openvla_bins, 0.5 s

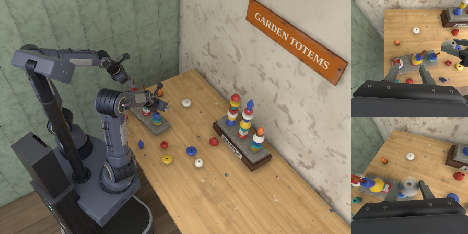R -67 -60 1665, 33 10 94, 85 40 -35, 53. L -234 -184 1685, 48 40 78, 39 70 -60, 55. Base. Camera 1428, 0 -65 -76

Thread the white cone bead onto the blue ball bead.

103 119 134 129 125 124 99 109 140 152 129 158 156 129 128 128 128
